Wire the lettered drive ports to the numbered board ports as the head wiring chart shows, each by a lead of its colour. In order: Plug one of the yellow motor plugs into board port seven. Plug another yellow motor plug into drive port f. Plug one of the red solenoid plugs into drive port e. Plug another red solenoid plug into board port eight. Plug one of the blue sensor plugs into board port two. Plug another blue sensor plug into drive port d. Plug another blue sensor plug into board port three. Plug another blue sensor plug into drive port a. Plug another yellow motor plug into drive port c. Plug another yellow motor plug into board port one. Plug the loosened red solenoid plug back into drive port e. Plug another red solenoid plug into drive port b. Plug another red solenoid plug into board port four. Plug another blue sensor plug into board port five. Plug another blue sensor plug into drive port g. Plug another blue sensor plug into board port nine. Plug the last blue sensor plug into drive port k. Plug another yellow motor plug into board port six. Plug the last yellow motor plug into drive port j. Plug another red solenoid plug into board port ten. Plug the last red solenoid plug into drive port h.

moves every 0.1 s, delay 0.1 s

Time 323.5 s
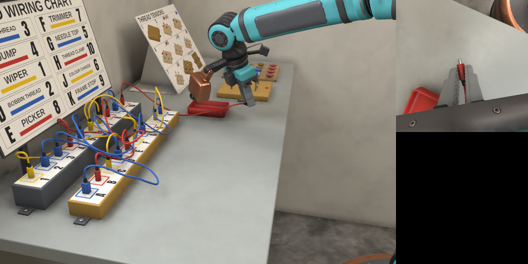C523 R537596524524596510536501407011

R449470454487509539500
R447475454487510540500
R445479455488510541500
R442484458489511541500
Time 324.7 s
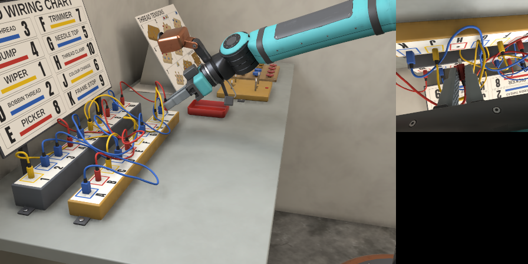C523 R476589493416555502499501400011

R472520503
R483515502
hold
hold
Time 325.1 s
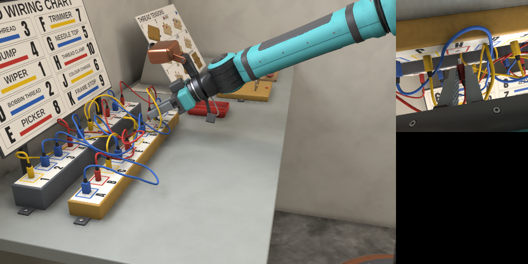C523 R468595494413550505495501400011

R500500500500500501500
hold
hold
hold
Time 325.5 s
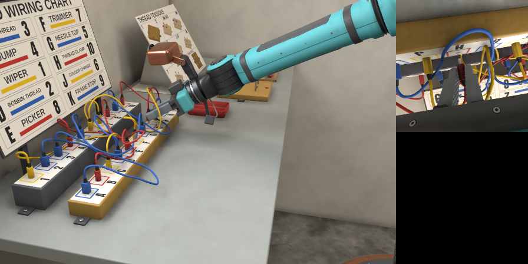C523 R468595494413549505495501400011

R501501500
R501504500
R501506500
R501506499
R501506499
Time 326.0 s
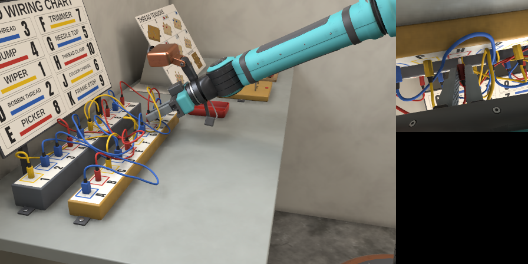C523 R468597494413549505495501400011

R501506499
R500507500
R500509500500500499500
R500510500
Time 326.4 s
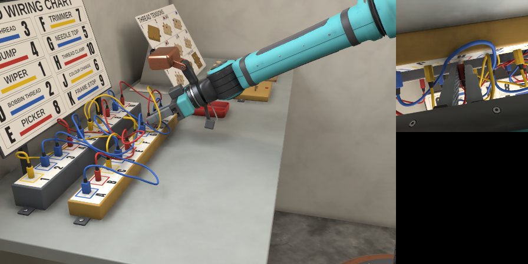C523 R468598494413548505495501400011

R500511500
hold
hold
R500502500
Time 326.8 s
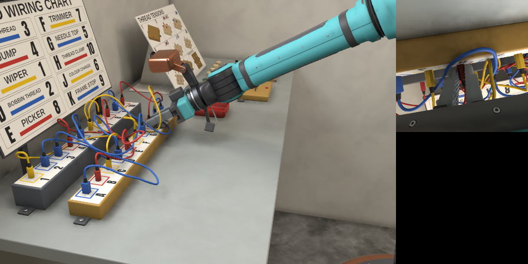C523 R468600494412548505495501400011

R500498500
hold
hold
hold
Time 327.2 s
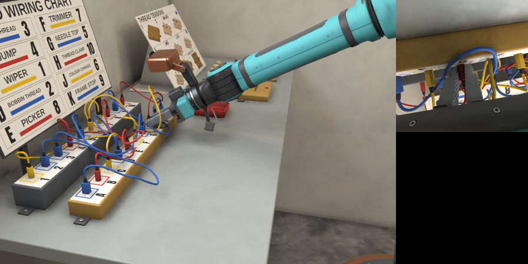C523 R468600494413550504495501400011

hold
R501497500500500500517
hold
hold
hold
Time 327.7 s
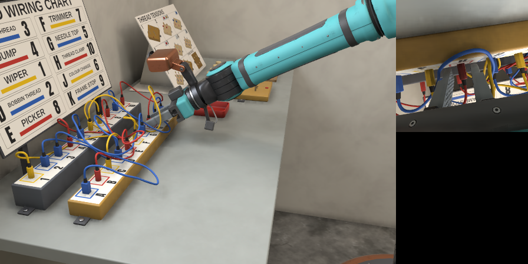C523 R468600494413550504495501400028

R504496499
R511491499
R521483498500500501532
R532476498
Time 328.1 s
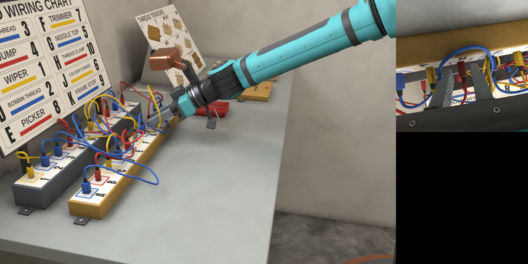C523 R470598494413550504495500400028

R541469496500500500500
R548463494
R549459484500501498500
R543459468500501495500
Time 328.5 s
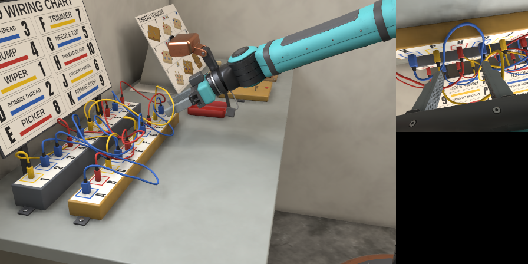C523 R484588493413549504495500400060

R534463452500502493500
R526471442500502492500
R521480440500502492500
R518489445499502493500
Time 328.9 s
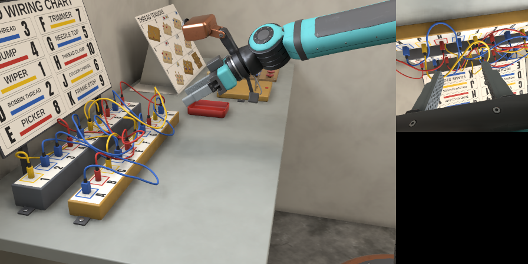C523 R495576474418557506493501400060

R518493456499502494500
R518494469499501496500
R516495481
hold
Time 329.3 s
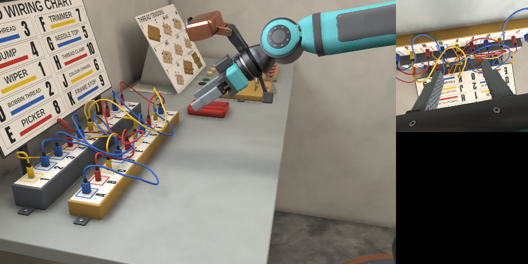C523 R501574462421561507491500400060

R505498496
hold
hold
hold
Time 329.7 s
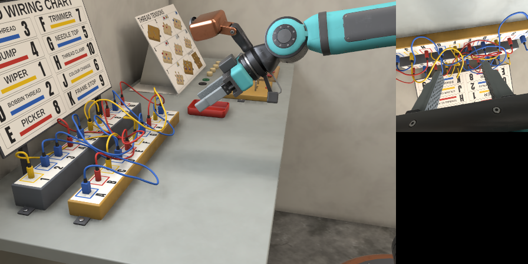C523 R502574461421561507492500400060

hold
hold
hold
hold
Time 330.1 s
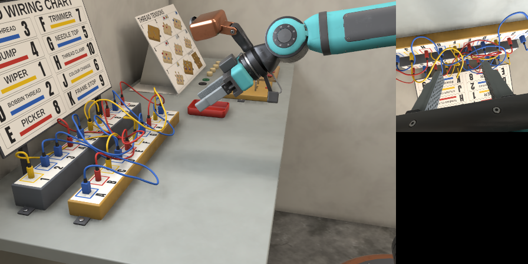C523 R502574461421561507492500400060

hold
hold
hold
hold
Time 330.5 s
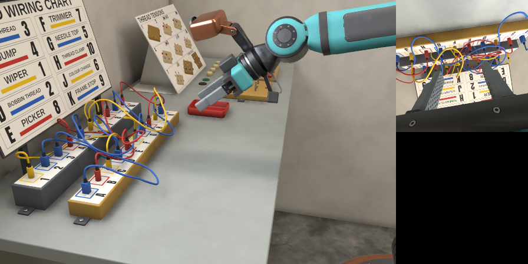C523 R502574461421561507492500400060

done
